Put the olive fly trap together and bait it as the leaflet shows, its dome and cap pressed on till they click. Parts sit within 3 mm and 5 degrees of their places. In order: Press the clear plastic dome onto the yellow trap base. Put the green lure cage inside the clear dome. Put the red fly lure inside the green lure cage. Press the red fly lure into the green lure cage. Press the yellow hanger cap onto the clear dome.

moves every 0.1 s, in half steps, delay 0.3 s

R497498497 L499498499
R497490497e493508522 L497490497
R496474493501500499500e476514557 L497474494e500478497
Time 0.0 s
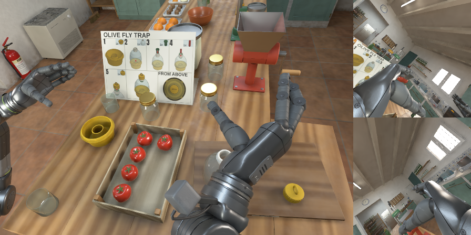C549 R525560315497492600593463500096t515488623i521606624m504606625r487607622l472604602e554631249 L414584364595493469473533410096t515512623i521394624m504394625r487393622l472396602e338661319

R496456493e457510581 L496456493501500499500e500458494
R497444494e448498586 L497444494e502446493
R497442497e445486579 L497442497e505442493
R499448499e445482565 L499448499e506446492
R499454501e443484556 L499456501e506452492
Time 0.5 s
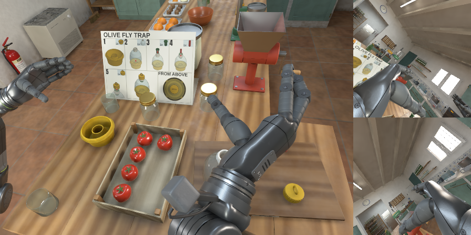C549 R525553314497492600593462500096t515488623i521606624m504606625r487607622l472604602e548632263 L414576363595493469473533410096t515512623i521394624m504394625r487393622l472396602e338653318

R500464503e438490553 L500466503e506458489
R500476503e432502550 L500478503e506468486
R500492503e444510539 Le505486490
Re469506522
L500498497499500501500
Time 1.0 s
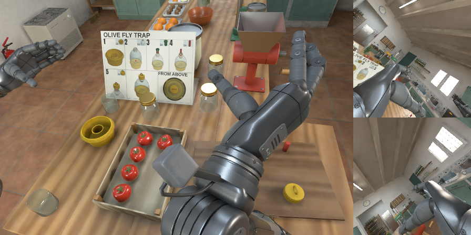C549 R525543314497492600593462500096t515488623i521606624m504606625r487607622l472604602e533629277 L414566364595493469473533410096t515512623i521394624m504394625r487393622l472396602e340642316

hold
L499496496
R499496496499500501500
Ri499500500m500495500r500499500
Ri497500500m500471496r500482501l500495503
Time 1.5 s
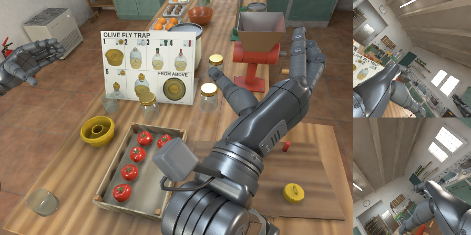C549 R525543315497492600593462500096t515488623i521606624m504606625r487607622l472604602e529630280 L414567364595493469473532409096t515512623i521394624m504394625r487393622l472396602e339641316

Ri495500500m501447477r501452490l503467506
Rm502448460r502438461l507440489
Ri497500500m502470456r502457450l507443460
Rm501490472l502472455
Rm500499489r501498481
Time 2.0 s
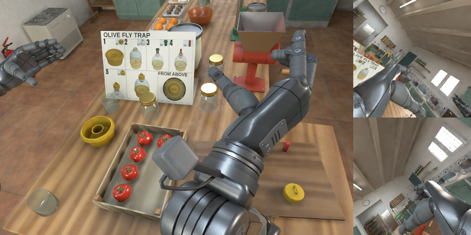C549 R525543315497493600593463500073t515488623i516604624m505548594r489546597l477554601e529629280 L414567364595493469473532409096t515512623i521394624m504394625r487393622l472396602e339642316

Rm500499497l500502489
R499500499t500502501i500494502r500500495 L497496497
R508518506494494500500t500507501i500488501 L482496500
R517542517486488499500t500512501i500487501 L459496505
R524568521476482497500t500513501i500496500 L436498509
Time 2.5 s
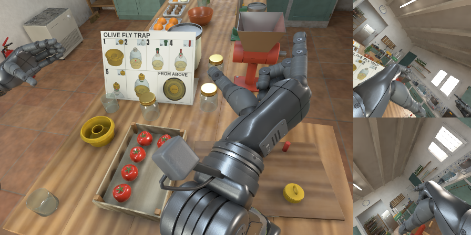C549 R525543315497493600593463500069t515489623i515602625m506544575r490540567l478539560e529629280 L414567364595493469473532409096t515512623i521394624m504394625r487393622l472396602e339641316

R520586520470478497500t500508501i499500500 L420498512
R518590514468476497500t500503501i500491501m500500499r500500499l501500499 L418498514
R513588512468476497500t500492498i500499500r501500500 L426498513
R512584511468476497500t500498499i500500499r501500500 L443498508
R512582511468474497500t500498498i500503499r500500501 L459498505
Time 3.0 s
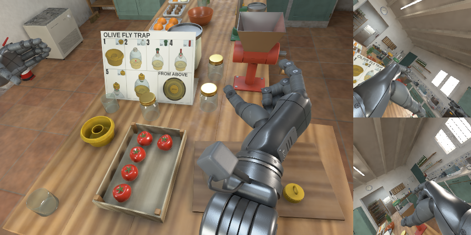C549 R530563320479515597590464525050t515501626i515588626m506543574r490540566l479539560e529642271 L397567368595493469473532409096t515512623i521394624m504394625r487393622l472396602e334641314

R514580509468474497500t500502499m500500501r499500500 L477498502
R512580511468474497500t500503500 L492498500
R512580511468476497500t500510501i501490501m500500499r500500499
R512582513466476495500t500503500i500499500m500501500r500501500
R511582515468476497500i500502500m501500500r500500501
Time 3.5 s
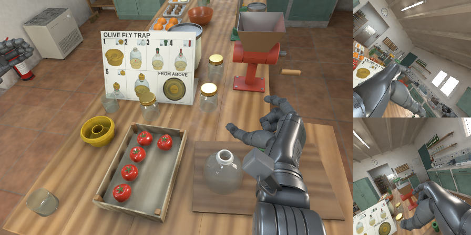C549 R532583322462539584582472550052t515500624i515591625m506543574r490540566l479539559e528650261 L390567369595493469473532409096t515512623i521394624m504394625r487393622l472396602e331639313

R508588515466474498500m500500501r500500501
R506594516466474498500
R503598519466476495500
R497596521472480496500
R492592521478484496500
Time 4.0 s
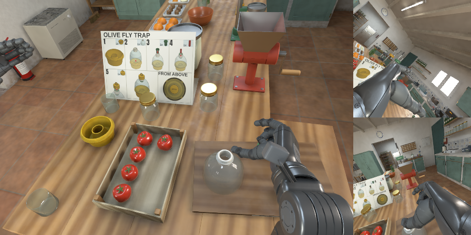C549 R534607325447561559567488573049t515503624i515590626m506544574r490540567l479539559e529654253 L390567369595493469473532409096t515512623i521394624m504394625r487393622l472396602e331639313

R485574519487490498500
R499500499500500500500r500500499
hold
hold
hold
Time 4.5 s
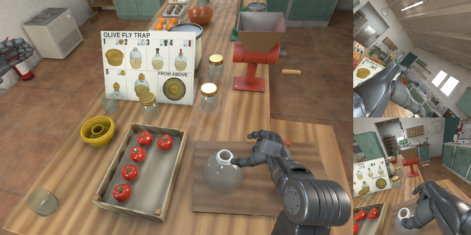C549 R534618327444568547561495579049t515503624i515590626m506544575r490540566l479539559e529655250 L390567369595493469473532409096t515512623i521394624m504394625r487393622l472396602e331639313

hold
R500492497
R500486497
R500478497
R499482499
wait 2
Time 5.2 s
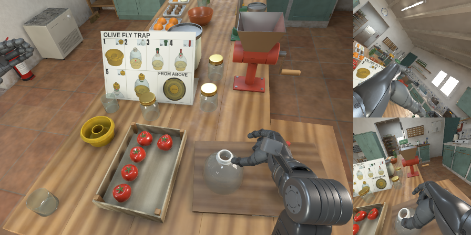C549 R534616327444568547561495579049t515503624i515590626m506544575r490540566l479539559e530654251 L390567369595493469473532409096t515512623i521394624m504394625r487393622l472396602e331639313

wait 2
L499496499
R499500499 L499492496
Re492496494 L499484496e504488499
Re487492488 L499476496e509478498
Re483486483 L497468497e509468498
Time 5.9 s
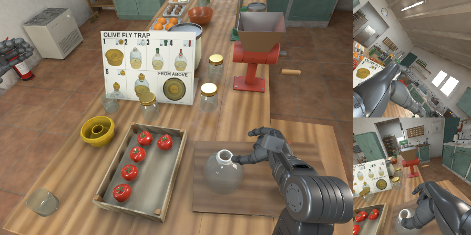C549 R534615327444568547561495579049t515503624i515590626m506544575r490540566l479539559e531653251 L390566369595493469473532409096t515512623i521394624m504394625r487393622l472396602e331639313

Re480488480 L499468499e507466496
Re477484480 L500462497e506460497
Re476482479 L500458497e506458497
Re476480479 L499456499e506456497
Re476478479 L499456499e506454497
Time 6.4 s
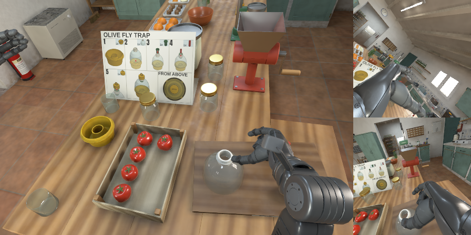C549 R534615327444568547561495579049t515503624i515590626m506544575r490540566l479539559e526650248 L390558369595493469473533410096t515512623i521394624m504394625r487393622l472396602e332631313

Re476478479 L500456500e506456497
Re477478480 L500460500e506460497
R499498499e480480483 L499464499e504464499
Re485482486 L499468499e504470499
Re488486489 L499476499e503476500
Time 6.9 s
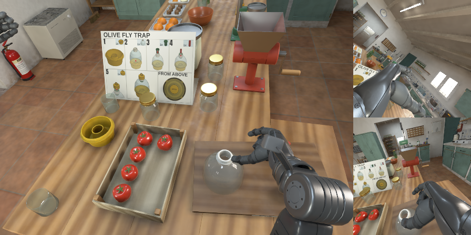C549 R534615327443568547561495579049t515503624i515590626m506544575r490540566l479539559e520645243 L390547369595493469473532409096t515512623i521394624m504394625r487393622l472396602e334621312

L499482499e503484500
hold
hold
hold
hold
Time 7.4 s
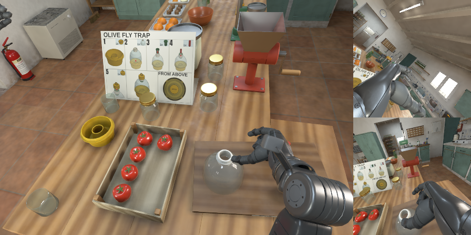C549 R534615327444568547561495579049t515503624i515590626m506544575r490540566l479539559e518641240 L390543369595493469473532409096t515512623i521394624m504394625r487393622l472396602e334615312

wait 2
R503516497497498500500
R504538499494496500500
R496552504494496500500
R487554509494496500500
R481546512494496500500
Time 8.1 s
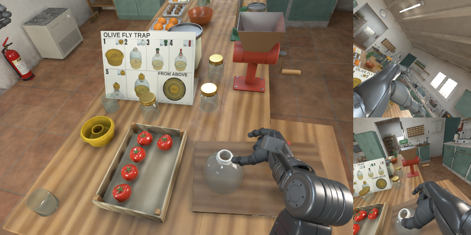C549 R535619327443569545560497580049t515503624i515590626m506544575r490540566l479539559e517642239 L390543369595493469473532409096t515512623i521394624m504394625r487393622l472396602e334615312

R482532510
R488516505
hold
hold
hold
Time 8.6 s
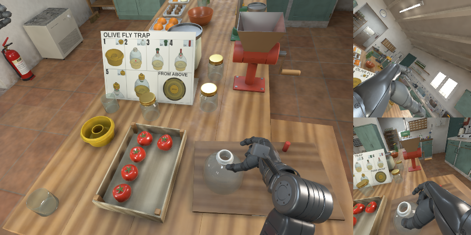C549 R531629330442570541558500582049t515503624i515590626m506544575r490540566l479539559e513645237 L390543369595493469473532409096t515512623i521394624m504394625r487393622l472396602e334615312

hold
hold
R500494497
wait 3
R490508504t500503500i500498500
R482520510t500505500i500496500
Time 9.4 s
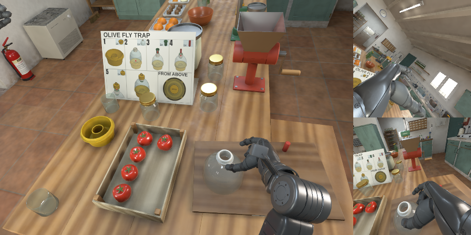C549 R531629330442570542558500582049t515503624i515590626m506544575r490540566l479539559e514645237 L390543369595493469473532409096t515512623i521394624m504394625r487393622l472396602e334615312

R477528513t500505500i500496500
R478528514t500505500i500496500
R479522513t500505500i500496500
R484516509i500496500
R491508502499500499500t500504500i500495500
Rt500503500i500495500
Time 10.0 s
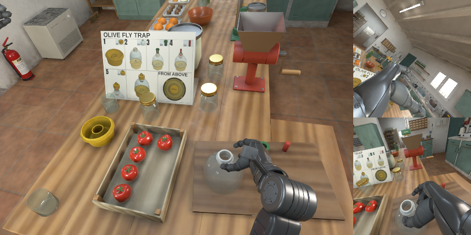C549 R527634333442570541558500582040t515509624i515585626m506544575r490540566l479539559e509647237 L390543369595493469473532409096t515512623i521394624m504394625r487393622l472396602e334615312

Rt500503500i500495500
Rt500503500i500495500
Rt500504500i500495500
Rt500504500i500495500
Rt500504500i500495500
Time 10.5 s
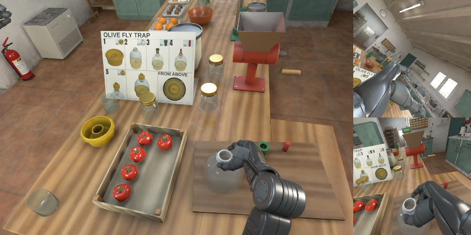C549 R525636334442571541558500582032t515514624i515578626m506544575r490540566l479539559e508647237 L390543369595493469473532409096t515512623i521394624m504394625r487393622l472396602e334615312

Rt500504500i499500500
Rt500502500i500496499
Rt500506499i501491498m500500498r500500499l500500499
Rt500506499m500500497r500500498l500500498
Rt500508499i501491499m500500497r500500497l500500498
Rt500509499i501491499m500500497r500500497l500500498
R499486499t500511498i501490498m500500497r500500497l500500498
R494464500t500513498i501488498m500500497r500500497l501501498
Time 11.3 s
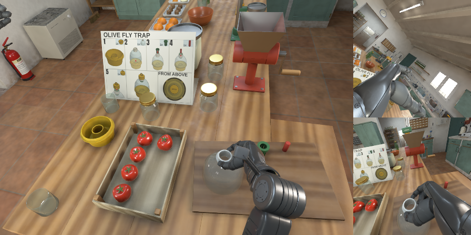C549 R525636334442571541558500582024t516519624i515572625m506544571r490540563l479539557e508647237 L390543369595493469473532409096t515512623i521394624m504394625r487393622l472396602e334615312

R483438508501498501500t501510498i501490498m500500497r500500497l501501498
R461418516501494501500m500500497r500500497l501501498
R438412526500492500500t502512498i501487497m500500497l500500498e512476564
R420416534500490500500t502514498i501485497m500500497r500501498l500500498e502474574
R409432539500488500500t502517497i502483496
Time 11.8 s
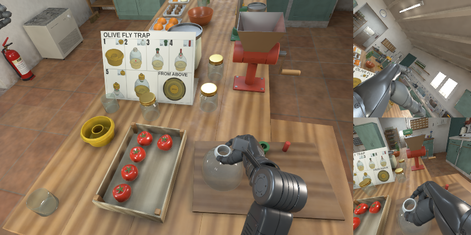C549 R522626335441570540557500583023t515520624i515572625m506544567r490540560l479540554e511645242 L390543369595493469473532409096t515512623i521394624m504394625r487393622l472396602e334615312

R401444543500486500500t502519496i503481495m500501498r500501498l500501498
R397458544500488500500t502521495i503480495r499501499
R393468545501488501500t502522495i503478494
R391480546501486501500t502523495r499502499
R390488548501486501500
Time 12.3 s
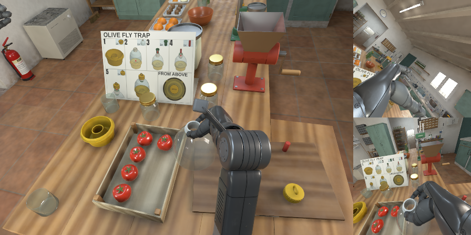C549 R499610346438571534548500588023t515520624i515571625m506545563r490541557l478541551e509639260 L390543369595493469473532409096t515512623i521394624m504394625r487393622l472396602e334615312

R391494546500486500500e464488543
R391500546500486500500e478484536
R391504546501486501500e492478534
R391506546501488501500e497474532
R391508546501488501500e504466537
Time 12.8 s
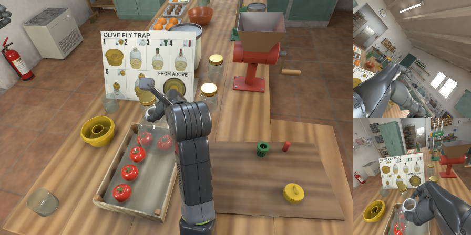C549 R468608359434571525536501593022t515521624i516571625m506545563r490543556l478541551e501635272 L389543369595493469473532409096t515512623i521394624m504394625r487393622l472396602e334615312

R391508546501488501500e506456543
R391510546501488501500e504450547
R394508546501490501500e496444549
R394510546501490501500e487440552
R394512546501490501500e467448551
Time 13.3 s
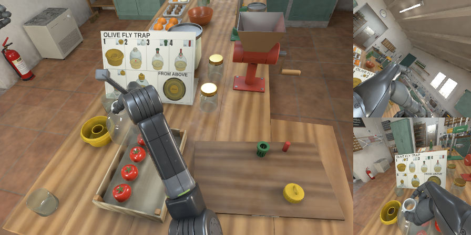C549 R443611370431570518526501596022t515521624i516571625m506545563r490543556l478541551e501626283 L389543369595493469473532409096t515512623i521394624m504394625r487393622l472396602e334615312

R400516544501492501500e444466542
R407520537e429482531
R429526529e438494518
R454530517
R480526507
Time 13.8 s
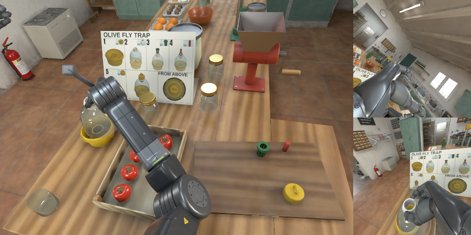C549 R415616383430570513519501598022t515521624i516571625m506545563r490543556l478541551e491615294 L389543369595493469473532409096t515512623i521394624m504394625r487393622l472396602e334615312

R496512501
L504496496
hold
Rt503522494
hold
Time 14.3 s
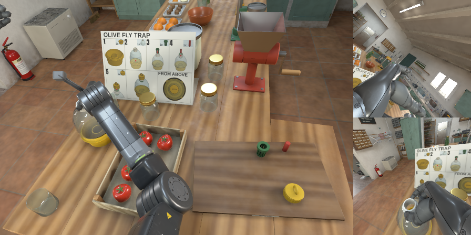C549 R410620385430570514519500598022t515521624i516571625m506545563r490543556l478541551e485615295 L390543369595493469473532409096t515512623i521394624m504394625r487393622l472396602e334615312

hold
hold
R506496497
hold
hold
hold
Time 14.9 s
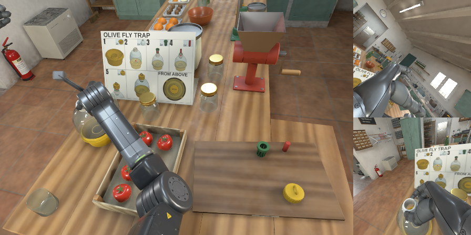C549 R410620385430570514520500598022t516521624i516571625m506545563r490543556l478541551e485615295 L389543369595493469473532409096t515512623i521394624m504394625r487393622l472396602e334615312

R500504497501500499500
R499510496504500499500
R499514496
R502514496
R503516497
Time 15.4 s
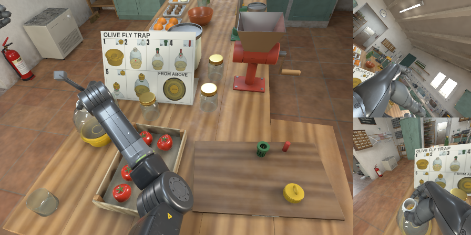C549 R411622385430570515519499598022t516521624i516571625m506545563r490543556l478541551e485616294 L389543369595493469473532409096t515512623i521394624m504394625r487393622l472396602e334615312

R503518497
R503520497
R502522496
R502528496
R500536497
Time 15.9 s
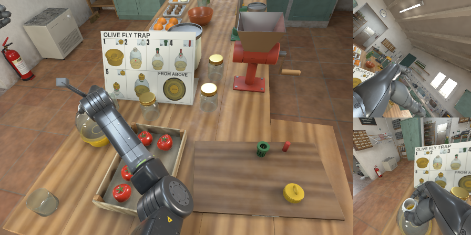C549 R411626385430570515520498598022t516521624i516571625m506545563r490543556l478541551e485618293 L389543369595493469473532409096t515512623i521394624m504394625r487393622l472396602e334615312

R501538499
R501534499t498521495i501477493
R500516497
R499496499
R499490499
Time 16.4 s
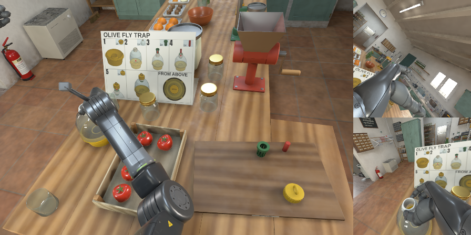C549 R411627385429568517519496598022t519521624i517571625m506545563r490543556l478541551e485620292 L390543369595493469473533410096t515512623i521394624m504394625r487393622l472396602e335615312

R500486497
hold
R503488495t503522495
hold
hold
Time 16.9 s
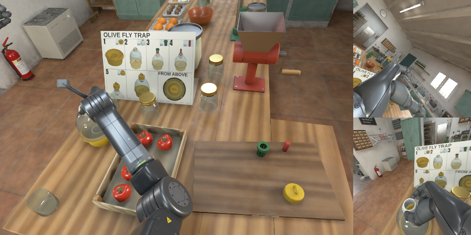C549 R410626385430570515520499598022t515521624i515571625m506545563r490543556l478541551e485618293 L389543370595493469473532409096t515512623i521394624m504394625r487393622l472396602e334615312

hold
hold
hold
hold
hold
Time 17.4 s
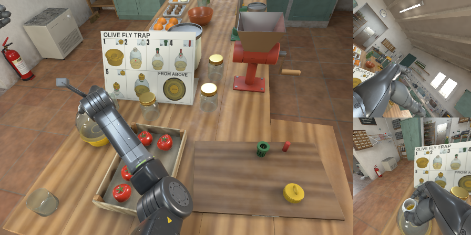C549 R411625385430570515520498598022t516521624i515571625m506545563r490543556l478541551e485618293 L389543369595493469473532409096t515512623i521394624m504394625r487393622l472396602e334615312

hold
hold
R500502497t503520495i502480495
R500506497t501509498i501491498
R502506496t500499500i501500500
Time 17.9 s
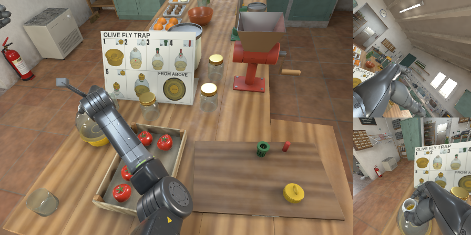C549 R411625385430570515520498598022t516521624i515571625m506545563r490543556l478541551e485618293 L389543369595493469473532409096t515512623i521394624m504394625r487393622l472396602e334615312

Ri501501500
R506496497t500499500i500502500
R509492498t500498500i500502500
R519476494t500496500i500503500
R532460490t499491500i500509500m500499505r500499502l500500503e528486504
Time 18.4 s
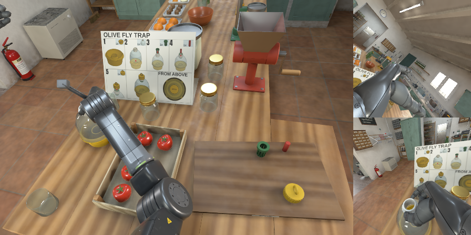C549 R410626385430570515520498598026t516518624i516573625m506545563r490543556l478541551e485619293 L389543369595493469473532409096t515512623i521394624m504394625r487393622l472396602e334615312

R560456484500502500500t499487500i500514500m500498507r500498506l500499503e550490496
R588468475500506500500t499489500i499513500m500499507r500499504l501498506e566500481
R608484468500510500500i500508500m500500506l500499504e577514466
R610496467500512500500r500500502e575518457
R611506465499514501500i500501500l500500502e572520452
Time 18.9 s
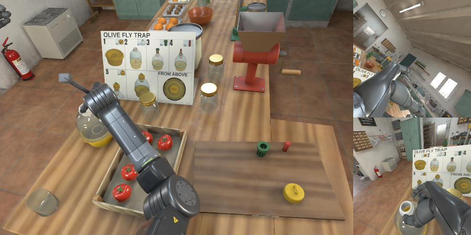C549 R422619382431570517522498598045t515506624i515588626m506543570r490541561l478540555e494618291 L389543369595493469473532409096t515512623i521394624m504394625r487393622l472396602e334615312

R611510465500516503500m500500501r500500502e570518446
R611516465499516501500r500500502
R610516467500518500500r500500502l501500501
R612516467500518500500r500500502
R610516467501518501500
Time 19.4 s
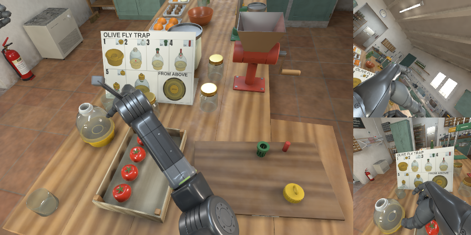C549 R447620375432569525533498595049t515503624i515591626m506543574r490541563l478540558e513622279 L389543369595493469473532409096t515512623i521394624m504394625r487393622l472396602e334615312

R610516467501520501500r500499501l500499501
R610516467499520501500r500499501
R610516467499520501500e553494434
R608516468500520500500e550490433
R610518467500520500500
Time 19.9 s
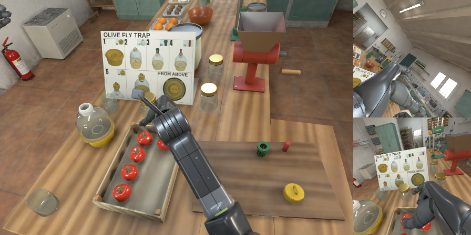C549 R477625366437569537549499587049t515503624i515591626m506543574r490540566l478539560e526625262 L390543369595493469473532409096t515512623i521394624m504394625r487393622l472396602e334615312

R607514466501520501500
R607516466501520501500
R607516466500520500500
R610516467500520500500
R608516468499520501500
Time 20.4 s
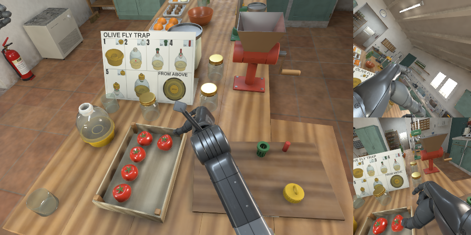C549 R505629359444568547564499577049t515503624i515591626m506543574r490540566l478539560e537622244 L390543369595493469473532409096t515512623i521394624m504394625r487393622l472396602e334615312

R605516468499520501500e526472448
R607514469500518500500
R607516469500516500500
R608518468500516500500
R607522469501516501500
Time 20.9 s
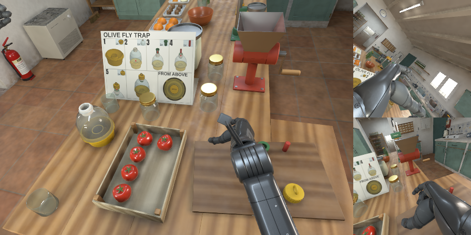C549 R530633352452568555575500566049t515503624i515591626m506543574r490540566l478539560e544616230 L390543369595493469473532409096t515512623i521394624m504394625r487393622l472396602e334615312

R605526473500514500500
R593534481500510500500
R576540492
R544542504
R515536514
